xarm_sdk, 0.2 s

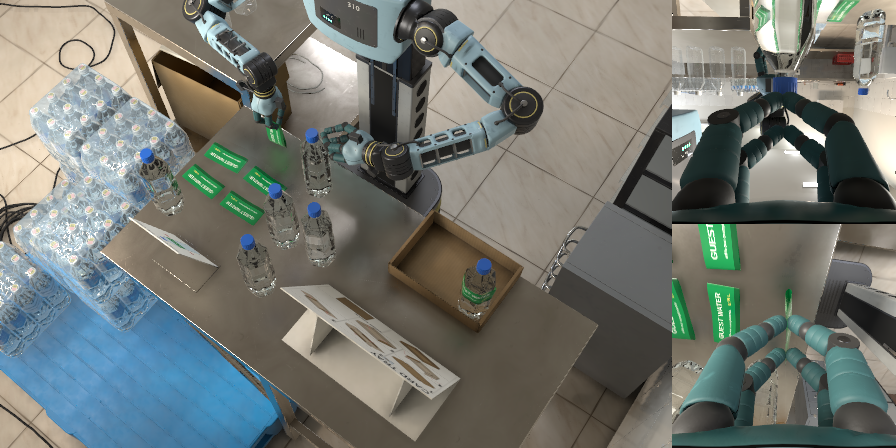R 332 -110 142, 0 0 -100, -99 -13 0, 0, tips 19 -5 132, 19 10 133, -19 9 133, -19 -6 133. L 364 127 291, -2 -93 -37, 100 -1 -1, 0, tips 19 5 131, 19 -8 131, -19 -7 130, -19 6 131. Base. Camera 1164 836 1840, -35 -31 -88, -59 80 -5
right.set_servo_cartesian([332.2, -110.2, 141.7, -179.9, 0.1, -82.7])
right.set_gripper_position(0)
right.move_thumb(18.7, -4.6, 132.3)
right.move_index(18.6, 10.4, 133.4)
right.move_middle(-18.6, 9.5, 133.1)
right.move_ring(-18.6, -5.7, 133.3)
left.set_servo_cartesian([364.4, 127.2, 291.0, -179.0, 68.2, 90.1])
left.set_gripper_position(0)
left.move_thumb(18.8, 4.8, 130.9)
left.move_index(18.6, -7.7, 131.3)
left.move_middle(-18.6, -6.7, 130.5)
left.move_ring(-18.6, 6.3, 130.7)
base.move(0.0, 0.0, 0.0)

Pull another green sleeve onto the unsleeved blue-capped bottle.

right.set_servo_cartesian([332.5, -110.1, 141.7, -179.8, 0.1, -82.7])
right.move_thumb(18.7, 0.8, 130.1)
right.move_index(18.6, 0.2, 129.3)
right.move_middle(-18.6, -0.1, 129.2)
right.move_ring(-18.6, 3.4, 129.5)
left.set_servo_cartesian([364.6, 127.2, 290.9, -178.8, 68.2, 90.3])
left.move_thumb(18.8, 2.9, 129.9)
left.move_index(18.6, -3.7, 129.3)
left.move_middle(-18.6, -3.2, 128.8)
left.move_ring(-18.6, 2.4, 129.3)
